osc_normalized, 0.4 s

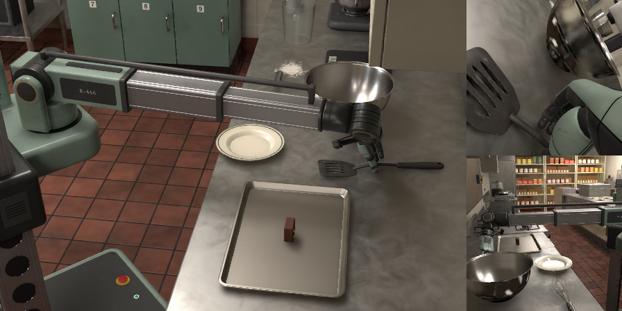R 676 -616 19, 28 -19 -94, 57 82 0, 29, tips 15 25 124, 21 69 125, 4 68 126, -12 69 122. Camera -497 -1685 1073, 47 69 -55, 82 -58 -2

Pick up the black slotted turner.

[-0.001, 0.005, -0.044, 0.000, 0.000, 0.000, 0.41, 0.000, 0.000, 0.000, 0.000, 0.000, 0.000, 0.000, 0.000, 0.000, 0.000, 0.000, 0.000]
